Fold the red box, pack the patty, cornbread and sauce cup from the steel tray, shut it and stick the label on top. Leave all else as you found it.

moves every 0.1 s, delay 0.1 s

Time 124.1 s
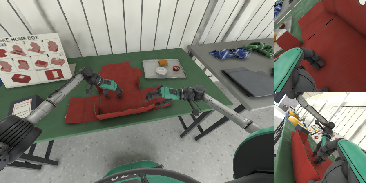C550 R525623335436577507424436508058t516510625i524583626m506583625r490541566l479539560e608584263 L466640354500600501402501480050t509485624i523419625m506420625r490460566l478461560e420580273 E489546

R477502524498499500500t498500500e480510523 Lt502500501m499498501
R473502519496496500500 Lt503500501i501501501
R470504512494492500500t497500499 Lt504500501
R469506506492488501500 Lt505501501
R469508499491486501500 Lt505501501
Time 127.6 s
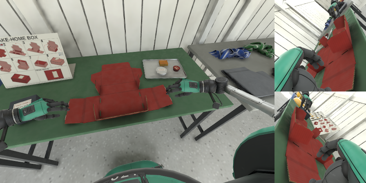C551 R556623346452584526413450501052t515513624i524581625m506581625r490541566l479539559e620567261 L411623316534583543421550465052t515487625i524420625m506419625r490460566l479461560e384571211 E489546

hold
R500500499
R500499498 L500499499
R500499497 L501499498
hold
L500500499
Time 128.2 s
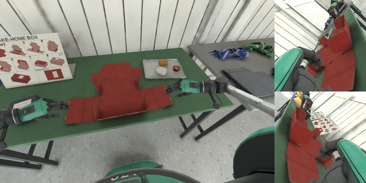C551 R556623345452584526413450501052t515513624i524581625m506581625r490541566l479539559e621566261 L411623315534583543421550465052t515487625i524420625m506419625r490460566l479461560e384571210 E489546

hold
hold
R499515501500499499500 L502515499499501501500
R498529502500497497500 L503529499498501503500
R498534502500497497500 L503534499499501503500e507514507
R497528502 L503528500
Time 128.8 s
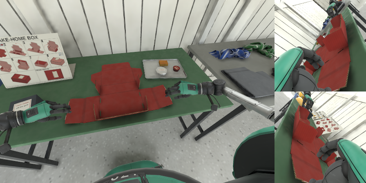C551 R555631346453585525412452498052t515513624i524581625m506581625r490541566l479539559e617573263 L411630315532585542419548466052t515487625i524420625m506419625r490460566l479461560e386575212 E489546

R492516499 L509515501
R486502496 L515502502
R485488495 L516488503
R486479496 L514479503
R487473497500499500500 L513473503
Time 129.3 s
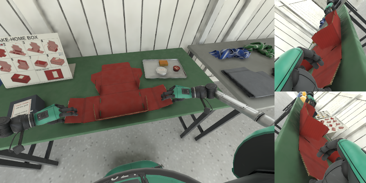C551 R550634344454585525412453498053t515513624i524581625m506581625r490541566l479539559e617573262 L417633316532585542419547466052t515487625i524420625m506419625r490460566l479461560e386575212 E489546

R485471497t500501500i500498500m500498500e509483502 L515471503499501501500i500502500m500502500
R483470496500499498500t500506500r500500499 L517470504499502502500t500495500
R481472495500498497500t500511499i500495500m500496499r500500497l500501498 L519472504499503502500t500489499i499505500m500505499r500500497l500500498e491483505
R478474494500496496500t501518497i499493499m500493498l501500497 L522473504499503503500t501482497i499508499m500507498
R476475494501496495500t501517497i499493499r500500497l501500497 L524475504498503504500t501483497m500507498l501500497
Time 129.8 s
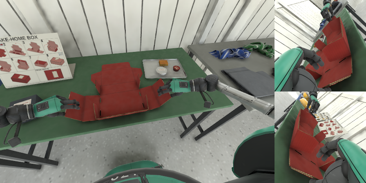C551 R541619343457587524410456496045t515518624i524577625m506577625r491541564l479539558e620565265 L426619318530587539416544467044t515483624i523423626m506423625r490460565l479461559e381567214 E489546

R475477493501496495500r499500497l501500498 L526477504498504505500t501489498m500504499r500500497l501499497
R474478493500496496500t501507499i500495500m500495500l500500498 L526478505499504504500t500507502i501500501m500500502r500500503l500500502
R473480493500497497500t501507499i500495500m500495500r500500497l500500498 L528479506499503503500t500505502i501499501m500498502r500499503
R472482493500497497500t501504500i500497500l500500498 L529482506499503503500t500507501m500500501r500500502l500501502
R470485493501498497500t499488503i501504501m500503502r500500505l500500504 L530485506t500502500r500500501l500500501
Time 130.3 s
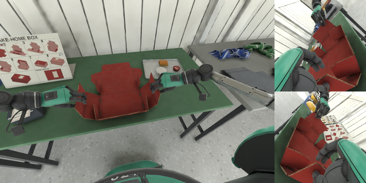C551 R528609339462590522407464490021t516532622i523568625m506569623r490540560l479539555e619564270 L439608320525590535411536471037t515479625i524428626m506427625r490460565l478461559e381566221 E489546

R469487493t499485503i501505501 L531488506500502502500m500501500r500500501
R468491493500499499500t499485502 L533491506
R468495493t500492500l500500502 L533494507t501498500
R467499493 L533498507t501497500
R467502492t501503500i500499500 L533501507t501498500i500501500
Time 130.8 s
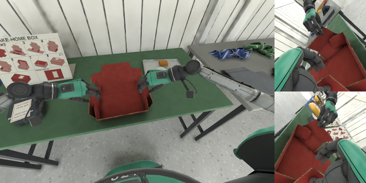C551 R512604336465591521407467487043t514514625i524573625m506572625r490540566l479539559e612569277 L455603324524591534410534473039t515482625i524428626m506428625r490460566l478461559e384572230 E489546

R469506492500501502500t501512499i500497499m500497499 L531506506500499499500t500493499i500503499m500502499r500500499
R473509494500502503500t501514498i500496499r500500498l501500498e488511507 L527510506501499498500t500491498i500504499m500503499r500500497l501499498
R483507496m500497499r500500497 L517508503501499498500i500504499m500503499
R497502499t501507499r500500498 L504502500m500502500
R516493503501499499500t501502500i500501500m500500501 L484493496500500501500t501498500i499500500
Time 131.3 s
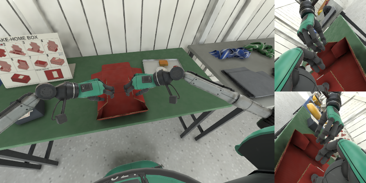C551 R499607333463590521407464489029t515525623i524569625m506569624r490540564l479539558e607573279 L468606326525590535411536472029t515475623i524432625m506430624r490460564l479460558e389577235 E489546

R533487507t500497501i500502501m500502501r500500501l500500501 L467487492499501502500t501502501i500497501m500498501r500500501l500501501e484478485
R543487509500498497500t500494501i500503501m500503501r500500502l500500502 L457486490499502502500t500505501i500495501m500497501r500500502l500500502
R545490509500497496500t500494501i500503501m500503500r500500502 L455489490499503503500t500505501
R542485509501494493500t500496500 L458485491498505506500t500504501m500498500l500500501
R536480508501493491500t500498500i500501500 L464479492498507509500r500500501
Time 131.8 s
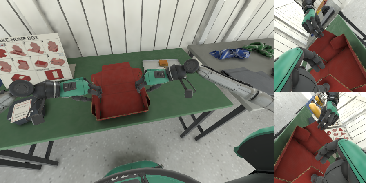C551 R517602337466592521406469485036t515521624i524572626m506572625r490540566l479539559e616564275 L450601322522592533408531475035t515479624i524428625m506428625r490460565l479460559e381566227 E489546

R522484505501495494500 L478484495498505507500t501500500
Rt500501500 Lt500499500
R502499500 L499499500
R500499500500500499500
hold
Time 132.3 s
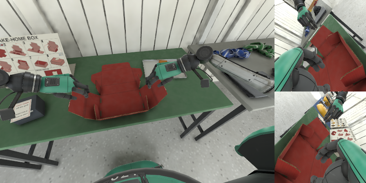C551 R525596338471594521405475480037t515521624i524573626m506573625r490540566l479539559e617561275 L442596320517594530405524479037t515479625i524428625m506427625r490460566l478461559e380563227 E489546

hold
R500500500
Lt500503500i500495501m500498500r500500501
Lt500513501i499486502m500490502r500501514l501502505
Lt500525500i498475501m499479502r498489539l501500525
Lt500528498i498475498m498476501r495455553l497477546
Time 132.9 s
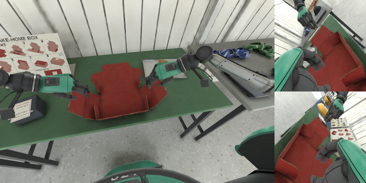C551 R525596338472594521405476480036t515521624i524573626m506573625r490540566l479539559e617561275 L442596320517594530405524479045t515483625i523422627m506424626r490461569l479461560e380563227 E489546

Lt500521497i498484497m498479499r497439540l492441539
Li499492497m499486498r499450516l492437517
Lr502471500l497462498
Lm500496499r501488498l500484494
Lr500493499l500494497
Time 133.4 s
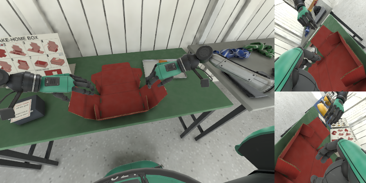C551 R525596338472594521405476480036t515521624i524573626m506573625r490540566l479539559e617561275 L442596320517594530405524479096t515512623i521399626m504395625r487397622l472401605e380563227 E489546

Ll500497499
Lr500499500l500499499
R497501508 L506502504498499501500
R492504522500500499500 L517505511494497503500
R485508540499500497500t500501500i500499500 L531509521489494505500t500495502i500497499m500501500r500504500l500502501
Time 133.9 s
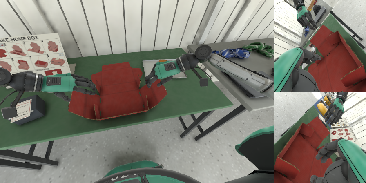C551 R524597342472594521405477480036t515521624i524573626m506573625r490540566l479539559e614564279 L445597322515595527405521477096t515512623i521399626m504394625r487393622l472396602e381565231 E489546

R480511555499500496500t500507499i500496499m500497499r500500499l500500499 L543513530485492507500t500496501i500499499m500504500l500503502
R476516561500499495500t500502500i500498500m500499500r500500501l500500501 L549519534483491508500
R476524560500499494500t501507499i500496499m500496499r500500499l500500499e445506542 L549526532483490508500r500501500l501502502
R477533552500500494500t500499501i500499501m500499501r500500501l500500501e445501536 L543535524488492506500l500501500
R481540543500500494500t500502500i500498500m500499500e447500527 L534546515495496503500l500499500
